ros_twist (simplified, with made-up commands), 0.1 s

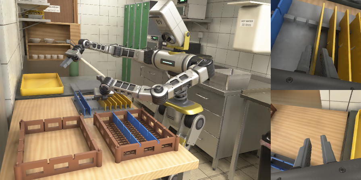R 574 -447 228, 75 16 -64, 21 -98 0, 20. L 425 -244 45, -18 -73 -66, -97 24 0, 20. Base. Camera 1075 920 497, -60 -75 -28, -79 61 6

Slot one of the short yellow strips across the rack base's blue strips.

right_twist: {linear: {x: 0.000, y: 0.000, z: 0.000}, angular: {x: 0.00, y: 0.00, z: 0.00}}
right_gripper: {position: 0.020}
left_twist: {linear: {x: 0.000, y: 0.000, z: 0.000}, angular: {x: 0.00, y: 0.00, z: 0.00}}
left_gripper: {position: 0.000}
cmd_vel: {linear: {x: 0.000, y: 0.000}, angular: {z: 0.00}}
